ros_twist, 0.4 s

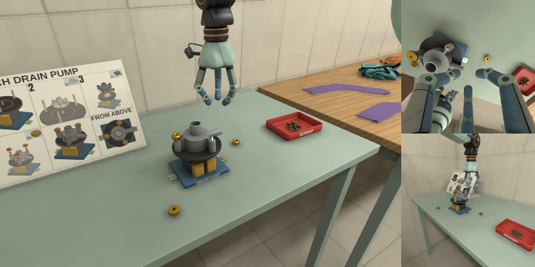R 524 219 188, -1 0 -100, 29 -96 0, 34, tips 0 -25 146, 21 13 146, -22 13 147. Camera -51 311 422, 86 -6 -51, -10 -99 -5

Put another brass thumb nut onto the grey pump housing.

twist: {linear: {x: 0.093, y: -0.139, z: -0.195}, angular: {x: 0.01, y: 0.00, z: 0.68}}
gripper: {position: 0.034}
thumb: {thumb_x: 0.000, thumb_y: 0.000, thumb_z: 0.000}
index: {index_x: 0.000, index_y: 0.000, index_z: 0.000}
middle: {middle_x: 0.000, middle_y: 0.000, middle_z: 0.000}
